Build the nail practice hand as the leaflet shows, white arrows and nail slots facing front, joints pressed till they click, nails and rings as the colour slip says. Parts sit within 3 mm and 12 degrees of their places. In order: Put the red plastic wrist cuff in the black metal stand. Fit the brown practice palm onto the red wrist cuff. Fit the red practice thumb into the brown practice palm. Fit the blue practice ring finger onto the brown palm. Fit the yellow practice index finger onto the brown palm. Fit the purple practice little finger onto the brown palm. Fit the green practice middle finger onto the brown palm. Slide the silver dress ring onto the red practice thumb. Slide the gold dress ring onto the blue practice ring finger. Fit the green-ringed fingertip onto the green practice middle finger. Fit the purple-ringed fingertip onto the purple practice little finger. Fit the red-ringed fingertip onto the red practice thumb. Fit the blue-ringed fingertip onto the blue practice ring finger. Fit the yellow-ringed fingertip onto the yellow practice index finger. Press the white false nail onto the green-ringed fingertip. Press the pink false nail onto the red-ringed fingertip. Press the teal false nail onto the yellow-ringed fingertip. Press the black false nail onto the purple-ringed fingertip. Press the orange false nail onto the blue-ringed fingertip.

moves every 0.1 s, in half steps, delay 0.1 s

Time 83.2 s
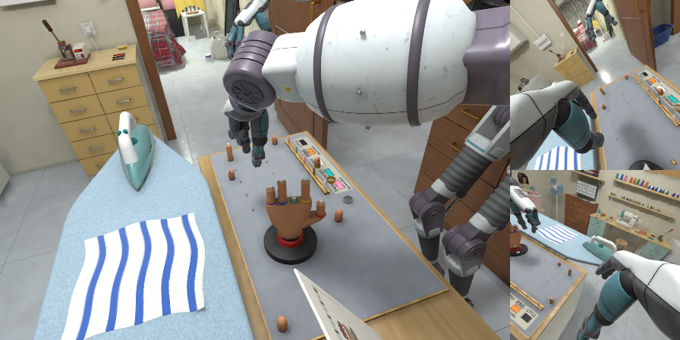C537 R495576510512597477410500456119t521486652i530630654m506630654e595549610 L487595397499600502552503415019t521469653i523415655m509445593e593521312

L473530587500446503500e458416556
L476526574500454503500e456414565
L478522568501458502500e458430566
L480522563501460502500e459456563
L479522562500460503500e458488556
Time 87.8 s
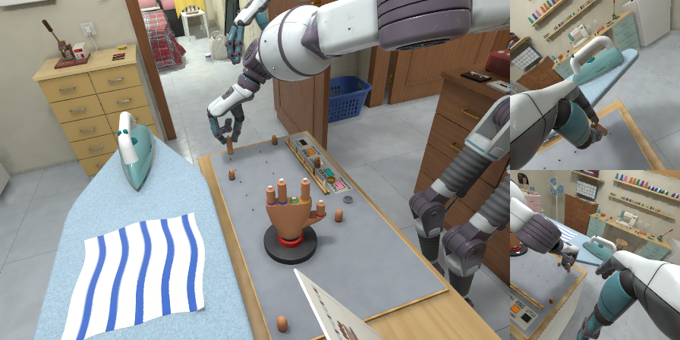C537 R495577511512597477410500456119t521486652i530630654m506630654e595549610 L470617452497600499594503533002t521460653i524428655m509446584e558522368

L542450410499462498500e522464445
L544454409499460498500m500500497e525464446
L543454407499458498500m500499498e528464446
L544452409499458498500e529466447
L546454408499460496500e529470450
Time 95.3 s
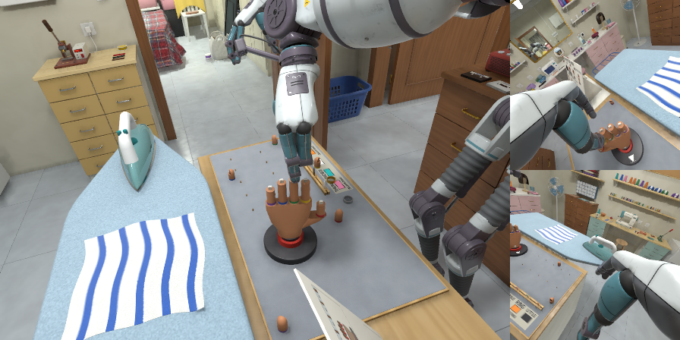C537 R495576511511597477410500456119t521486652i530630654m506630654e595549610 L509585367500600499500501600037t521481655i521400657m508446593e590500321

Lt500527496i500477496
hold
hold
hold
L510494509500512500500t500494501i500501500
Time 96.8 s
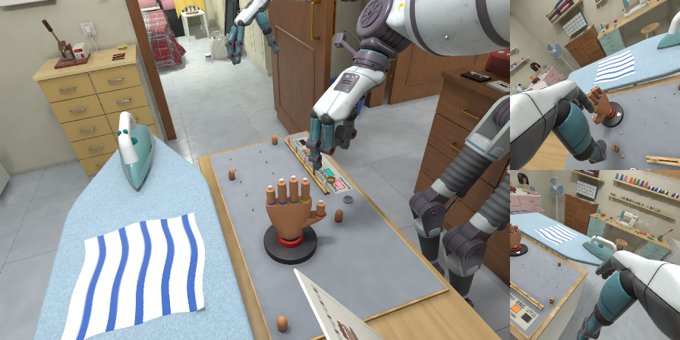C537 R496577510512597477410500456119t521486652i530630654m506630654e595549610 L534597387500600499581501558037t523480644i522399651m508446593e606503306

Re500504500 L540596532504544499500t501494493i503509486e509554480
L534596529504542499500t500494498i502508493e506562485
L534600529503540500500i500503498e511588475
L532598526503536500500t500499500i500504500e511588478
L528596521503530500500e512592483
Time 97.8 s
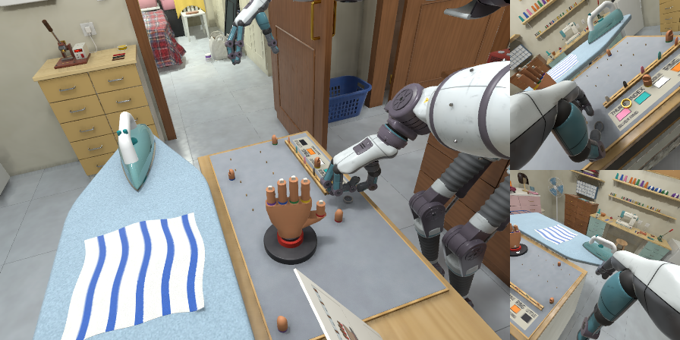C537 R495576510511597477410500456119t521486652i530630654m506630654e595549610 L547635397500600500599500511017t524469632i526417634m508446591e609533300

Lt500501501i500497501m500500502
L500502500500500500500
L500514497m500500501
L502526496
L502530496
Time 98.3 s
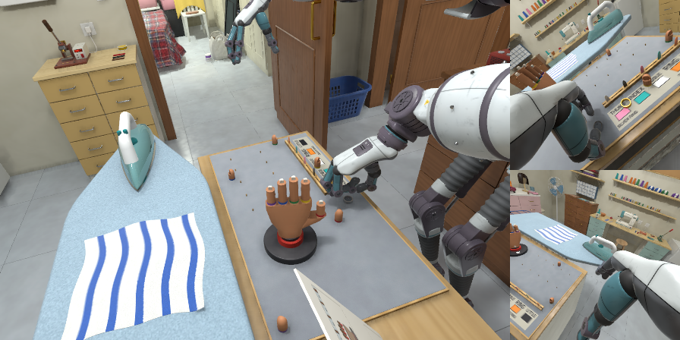C537 R495576511511597477410500456119t521486652i530630654m506630654e595549610 L547637397500600501599500511019t524469633i526414635m509446593e609534300

L502526499
L500518500
Lt500498500i500502500
Lt500495500i500505500
hold
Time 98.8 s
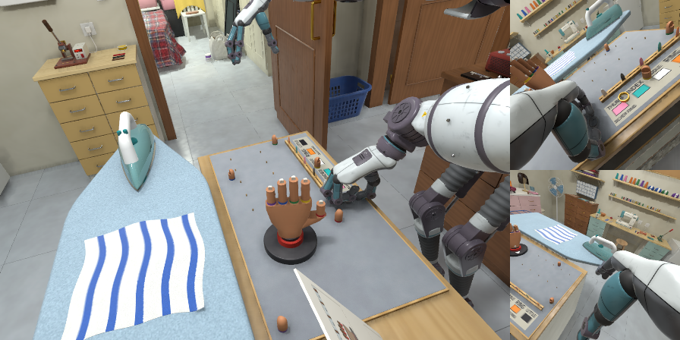C537 R495576511511597477410500456119t521486652i530630654m506630654e595549610 L547642397500600501599500511017t524468633i526415635m509446593e609537300

Li500505500
Li501505500
Lt500499500i501505500
Lt500498500i501505500
Lt500501499i500501499
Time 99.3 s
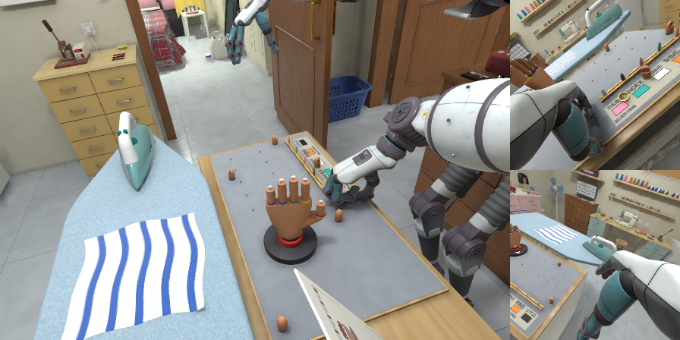C537 R495577511512597477410500456119t521486652i530630654m506630654e595549610 L547642397500600501599500511009t524464633i527423635m509446593e609537300

Lt500498498i500502498m500500497
Lt501495497i501504497m500501496
Li501505498m500501496
Lt501494499i501506499m500500496
Lm500500496
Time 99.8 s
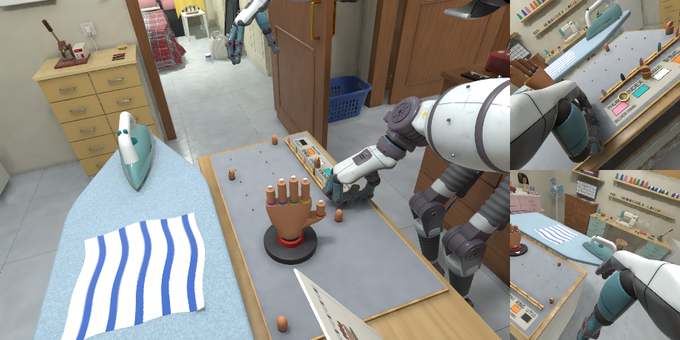C537 R495576511511597477410500456119t521486652i530630654m506630654e595549610 L547642397500600501599500511007t525463632i527424634m509446589e609537300

Lm500500496
L500500500i501507497m500500496
L500496500m500500496
L500488500e498486501
L500484500t500494498m500499497
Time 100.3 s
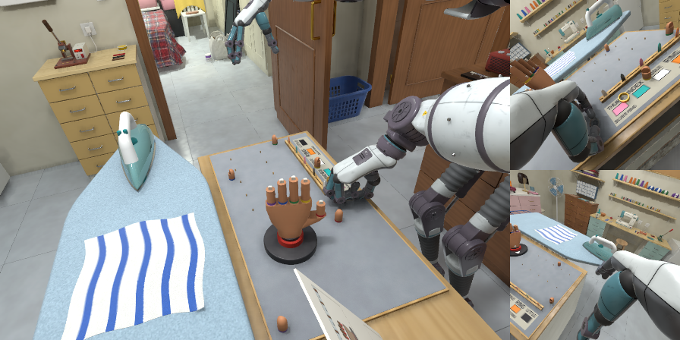C537 R495577511512597477410500456119t521486652i530630654m506630654e595549610 L547641397500600501599500511007t525463633i527425635m509446582e609536300

L498480501
L500476500
L497464497499498498500m500499498
L493444488499488498500e504466499
L482424478500478497500e507452496
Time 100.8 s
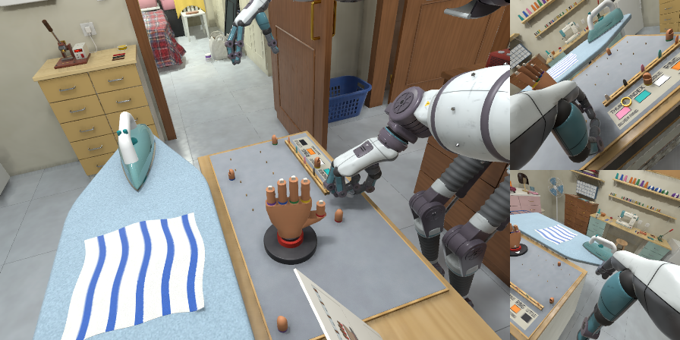C537 R495577510512597477410500456119t521486652i530630654m506630654e595549610 L547634396501600500599499512008t524463633i527425635m509445579e610531299

L472414466502466496500e507448499
L467412457501456494500e503452503
L463410453501452494500e501450504
L463408453501452494500e501450504
L463410453502452493500e498452510
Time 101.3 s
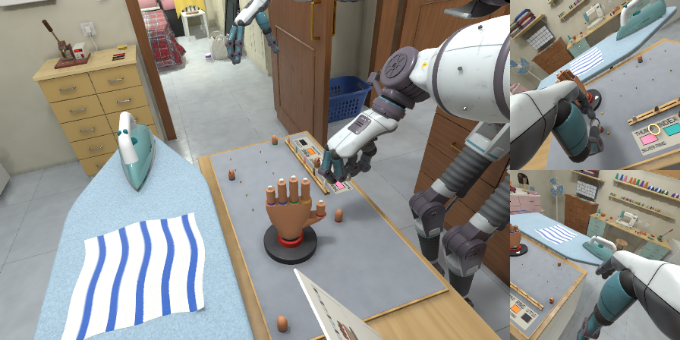C537 R495576511511597477410500456119t521486652i530630654m506630654e595549610 L539612387503600503589496544008t524463633i527425635m509444578e612519299

L462412451502450493500e496458508
Re501496502 L458420446502446493500e492462512
L456438443503442495500e484474516
L451470442503442495500e480486514
L458522444503446495500e472508516
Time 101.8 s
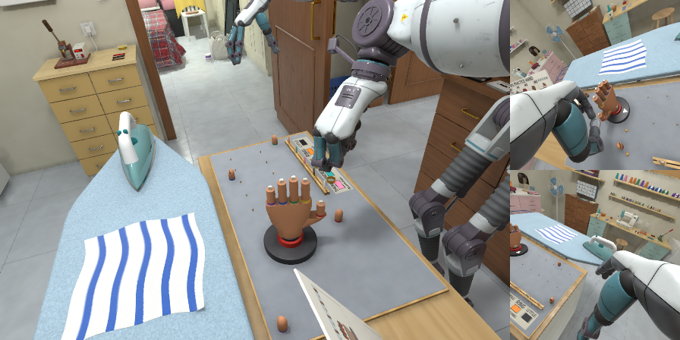C537 R495576511511597477410500456119t521486652i530630654m506630654e595549610 L529592374505599509560490580008t524463633i527425635m509444578e611511301

L471556462502464496500
L483564483500482500500
L499568496
L502552499
L500528500
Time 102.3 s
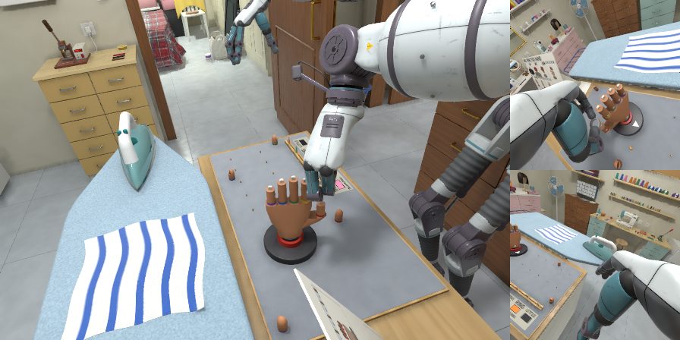C537 R495577510512597477410500456119t521486652i530630654m506630654e595549610 L524606367506599512540487591008t524463633i527425635m509444578e606518303

hold
hold
hold
L500500500499500498500
L499502496499500496500
L498502494499500493500e494492505
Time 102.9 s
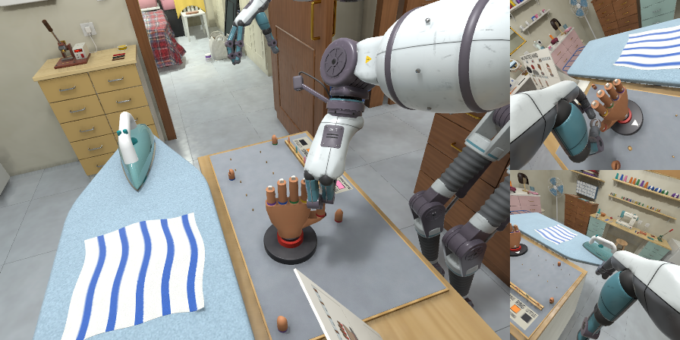C537 R495576511511597477410500456119t521486652i530630654m506630654e595549610 L524608367506599511540488591008t524463633i527425635m509444578e605519303

L499504496501500492500
L499506498
L499510498
L500510500499500498500
L500510500
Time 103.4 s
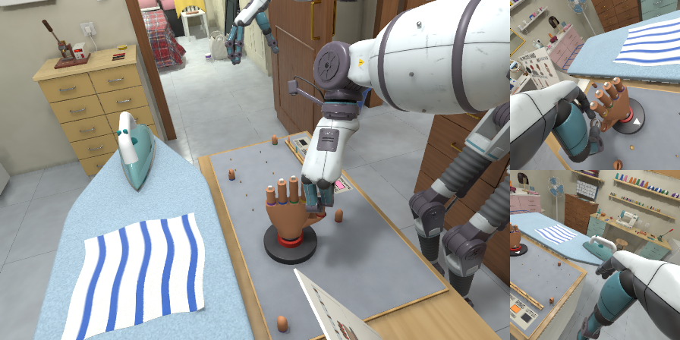C537 R495577511512597477410500456119t521486652i530630654m506630654e595549610 L523610367510599511540486591008t524463633i527425635m509444578e604519304

L500512500
L500512500
L502512499
L500510500
L500506500
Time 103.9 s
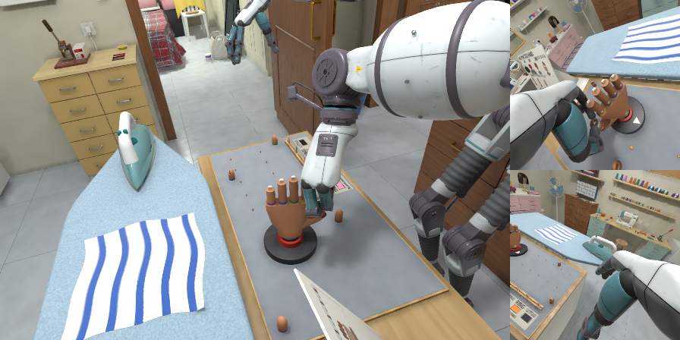C537 R495577511512597477410500456119t521486652i530630654m506630654e595549610 L524613366511599511539486591008t524463633i527425635m509444578e603520304

hold
L500500500
hold
L500502500
L500512500
L500522500
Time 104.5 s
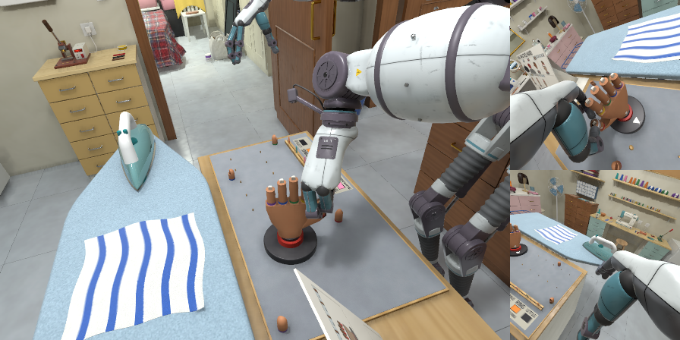C537 R495576511511597477410500456119t521486652i530630654m506630654e595549610 L523614366511599511540486591008t524463633i527425635m509444578e603521304

L500528500499500498500
L500526500e493506504
L500516500t501493497i501505498e492500506
hold
hold
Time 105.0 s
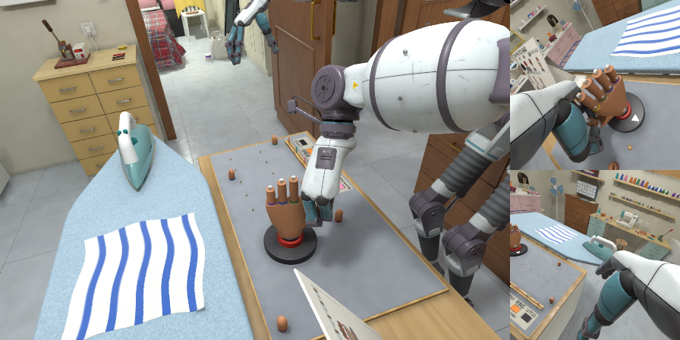C537 R495576511511597477410500456119t521486652i530630654m506630654e595549610 L523619367511599510539486591008t525463633i527425635m509444578e602522305

hold
Lt501495498i501504498
Lt500498499i500501499
Lt500501500i500499500
L500500500
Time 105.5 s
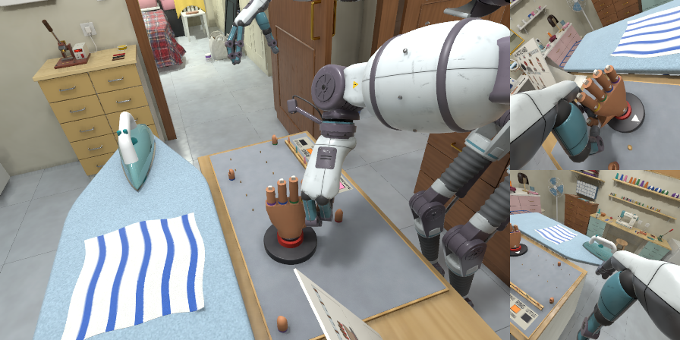C537 R495577511512597477410500456119t521486652i530630654m506630654e595549610 L524619366511599510539486591008t525463633i527424635m509444578e602522305

Lt500502500i500499500
Li500499500
Lt500503500i500497500
Lt500506500i499492500m500501504
Lt500504500m500500507
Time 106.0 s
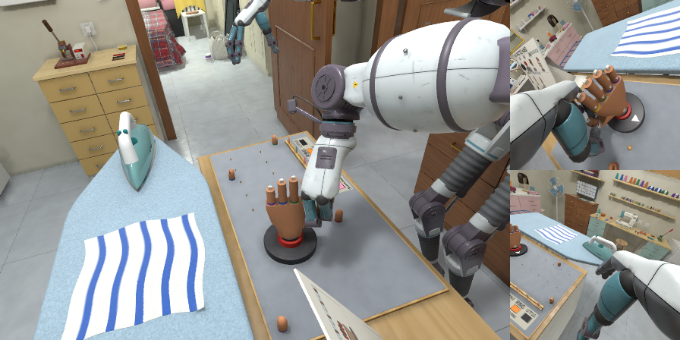C537 R495577511512597477410500456119t521486652i530630654m506630654e595549610 L524619366511599510539486591014t525467633i527420635m509445579e602522305

Lt499501500m500500507
L500496500m500500508
L500478500m500500507
L500454500m500501506
L500426503500504500500
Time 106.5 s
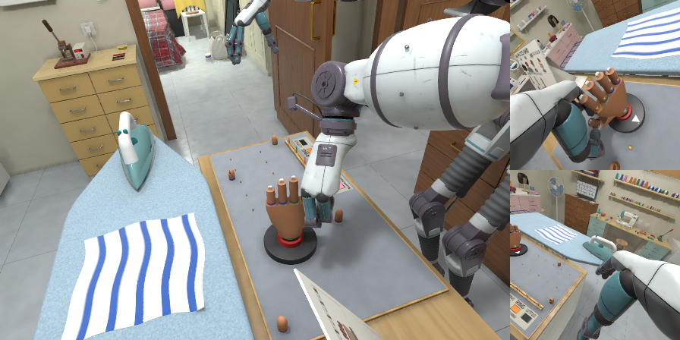C537 R495577510512597477410500456119t521486652i530630654m506630654e595549610 L523615366511599510539486591017t524468633i526415635m509445591e603521305

L502406506500508500500e516452497
L506394513500518500500e523446494
L508396525500532500500t500501500i499499500e525448495
L511426538498552501500e526464491
L513462547497568503500
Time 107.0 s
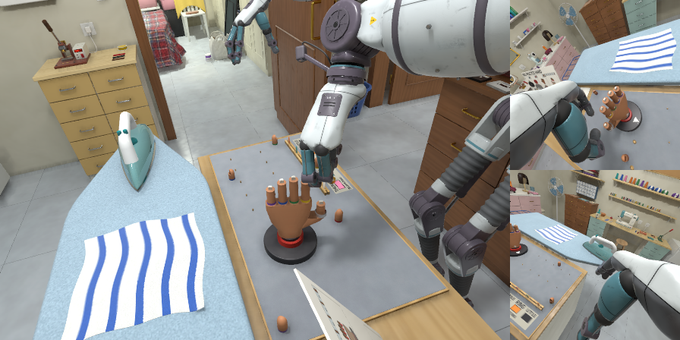C537 R495576511511597477410500456119t521486652i530630654m506630654e595548610 L525590371512599507559488579018t524469633i525415635m509446593e609509303

L518504553498574501500
L513520554501576504500e527516480
L516540554501576504500e526522478
L516548554502578506500e525530480
L516554554504576505500e520534483
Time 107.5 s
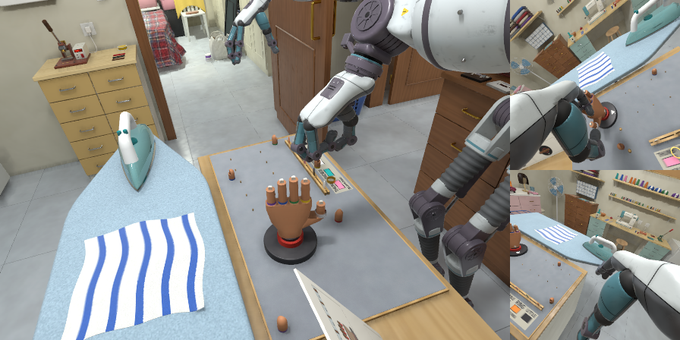C537 R495576511511597477410500456119t521486652i530630654m506630654e595549610 L529596384510599497596491525018t524469633i525414635m509446593e614512299

L516554554504576505500e517532486
L515552553507576505500e515528490
L518560553505578503500e508530491
L515556553507576502500e501524494
L515558553507576502500e487518506
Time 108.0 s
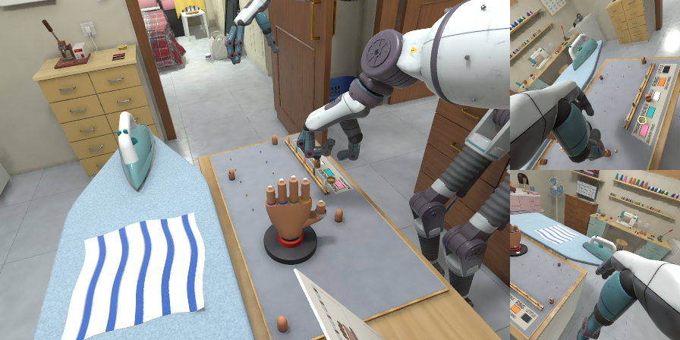C537 R496577510512597477410500456119t521486652i530630654m506630654e595549610 L533610398505600494591493459018t524469633i525414635m509446593e615519297

L512552552507576502500e478506511
L514554551508574501500e464502522
L514554548507568499500
L509542545508564501500
L512550542507562499500e464560517
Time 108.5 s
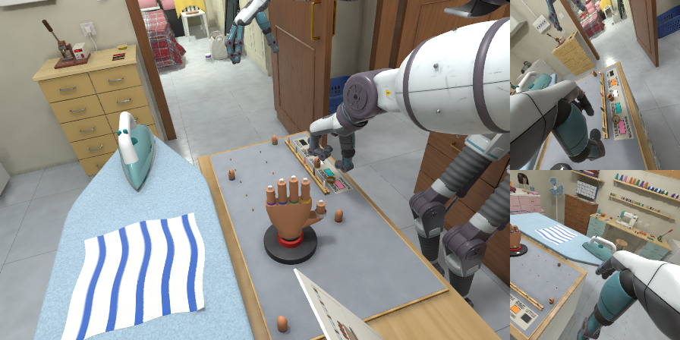C537 R495576511512597477410500456119t521486652i530630654m506630654e595548610 L537622411500600497549497413018t524469633i525414635m509446593e606520302

L512552542506562498500e466586515
L511554538503558497500e466584518
L505550525504538499500e473558520
L503548513502518499500
L503528503
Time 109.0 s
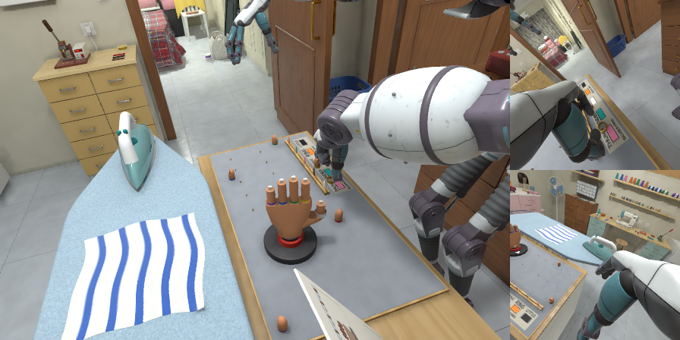C537 R495576511511597477410500456119t521486652i530630654m506630654e595549610 L538634418500600500512500401018t524469633i525414635m509446593e599536307

hold
L502500499
hold
hold
L499512498
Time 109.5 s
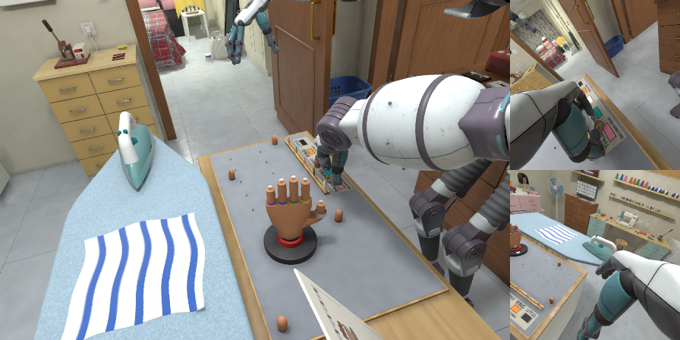C537 R495577510512597477410500456119t521486652i530630654m506630654e595549610 L539636418500600499511499401018t524469633i525414635m509446593e598537307

L499524498
L502530499503500500500
L500526500
L500516500
hold
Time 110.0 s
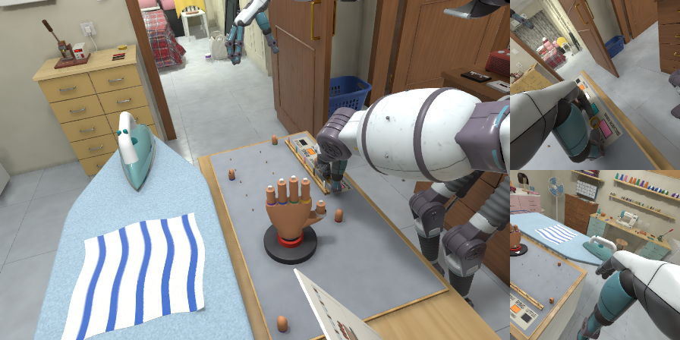C537 R495577510512597477410500456119t521486652i530630654m506630654e595549610 L539641418500600501511501401018t524469633i525414635m509446593e598542307

hold
Lt500498500i500502500
Lt500495500i500505500
hold
Li500505500
Li500505500
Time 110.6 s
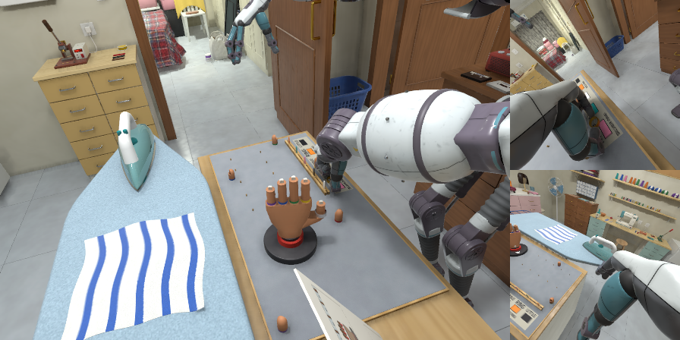C537 R495577510512597477410500456119t521486652i530630654m506630654e595549610 L539642418500600501511501401011t524465633i526419635m509446593e598542307

Lt500499500i501505500
Lt500498500i501505500
Lt500501499i500501499
Lt500498499i500503498m500500498
Lt501495498i501505497m500501496
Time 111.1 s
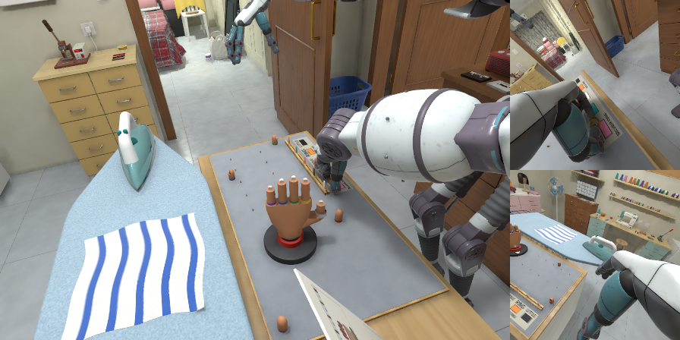C537 R495577511512597477410500456119t521486652i530630654m506630654e595549610 L539641418500600501511501401009t524465633i526424635m509446592e598541307

Lt501494498
Lt501493498i501506498m500500496
Lt501495499i501505499m500500496
Lt501496499i501504499m500500496
Lm500500496
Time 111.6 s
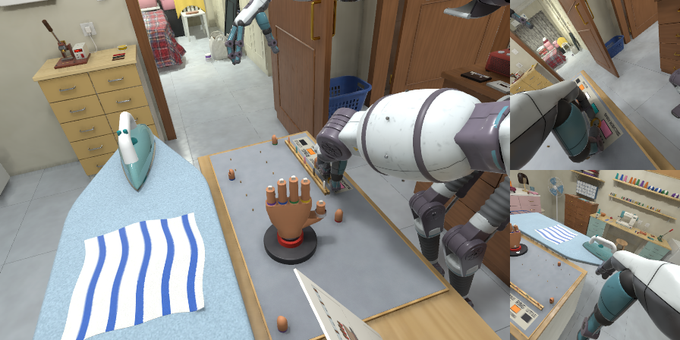C537 R495577511511597477410500456119t521486652i530630654m506630654e595549610 L539641418500600501511501401007t524463633i527425635m509446586e598541307

L500496500i500504499m500500497
L502488499
L500482500t500494498i500505498m500499498e500480497
L499478498e500478497
L497470500t501493498i501506498m500499498e502482499
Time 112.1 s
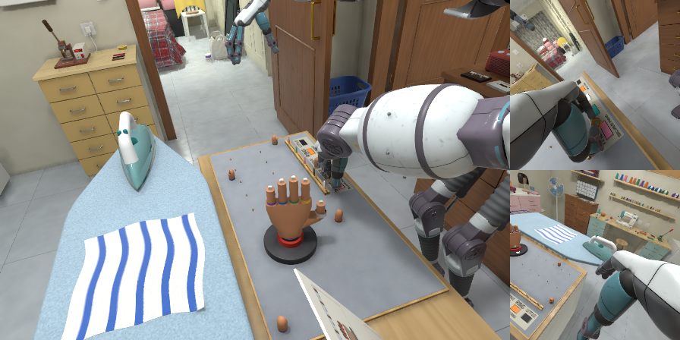C537 R495577510512597477410500456119t521486652i530630654m506630654e595549610 L539638418500600501511501401006t524463633i527425635m509446582e598539307

L496460495499502498500
L485442479497506500500t501492497i501507497m500499498
L472430461497512500500
L461420447497516500500e512472490
L455422439496520498500e505472496
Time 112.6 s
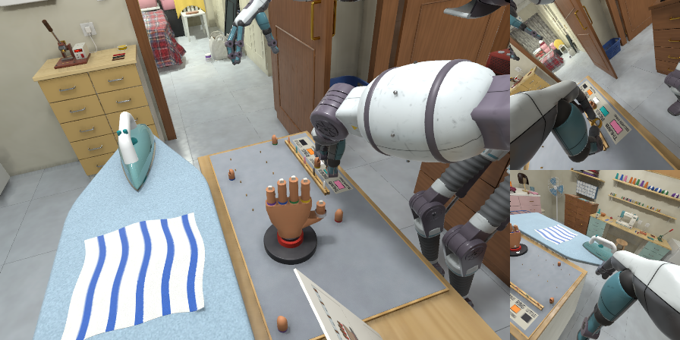C537 R495576511511597477410500456119t521486652i530630654m506630654e595549610 L534623412500600499504499400007t524462633i526425636m509444579e602533305

L452422436494522499500e500472500
L451422434493522498500e497474503
L452424433493520498500e492472506
L452424433494520499500e488474510
L451426432494522499500e485474513
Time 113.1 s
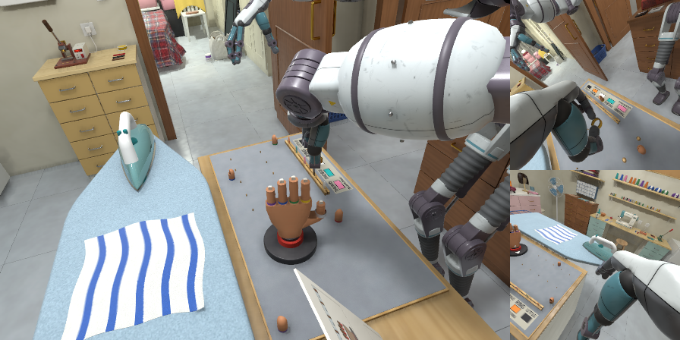C537 R495576511511597477410500456119t521486652i530630654m506630654e595549610 L522603395499600495486495401007t524462633i526425636m509444579e601527305

L448432428493522501500e480474517
L445442424493524501500e474476522
L441452419493526501500e468480527
L439468418492526499500e467486530
L443482422492524499500e466492531
